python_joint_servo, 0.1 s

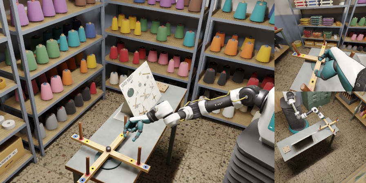R joints 15 51 105 15 -75 97, 535 -528 184, 62 12 -78, 25 -97 5, 21, tips 15 22 124, 15 72 126, 6 44 74, -9 40 65, -21 39 59. Torso joints 354. Base. Camera 1226 139 1044, -63 -58 -52, -70 71 6
arm.servo_j([0.270, 0.882, 1.829, 0.259, -1.312, 1.696])
arm.gripper.move(0.021)
arm.move_thumb(0.015, 0.022, 0.124)
arm.move_index(0.015, 0.072, 0.126)
arm.move_middle(0.006, 0.044, 0.074)
arm.move_ring(-0.009, 0.040, 0.065)
arm.move_little(-0.021, 0.039, 0.059)
torso.move(0.354)
base.move(0.000, 0.000, 0.000)

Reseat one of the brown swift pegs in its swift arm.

arm.servo_j([0.274, 0.840, 1.657, 0.205, -1.124, 1.665])
arm.gripper.move(0.022)
arm.move_ring(-0.009, 0.040, 0.066)
